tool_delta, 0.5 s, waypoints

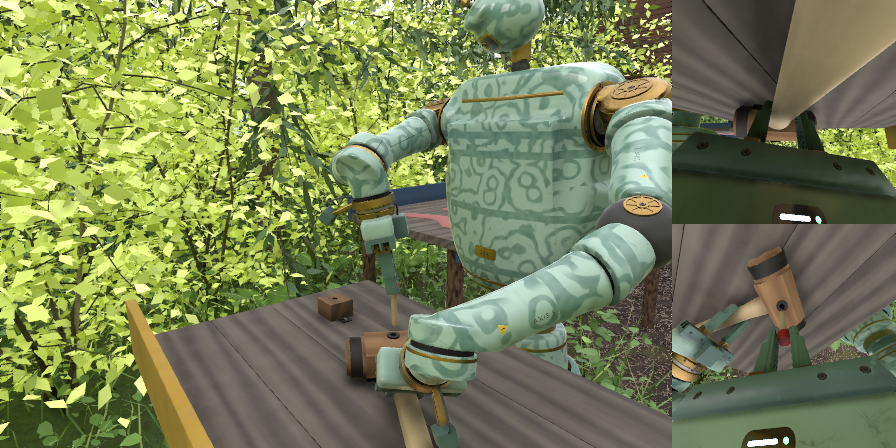R 83 267 728, 19 98 -3, 13 1 99, 17. L 86 394 617, -11 70 70, -99 -13 -2, 33. Base. Camera 1234, -1 22 98, 100 4 0

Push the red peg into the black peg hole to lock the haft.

R520500583500502500483 L500500500501499498490 B500500500
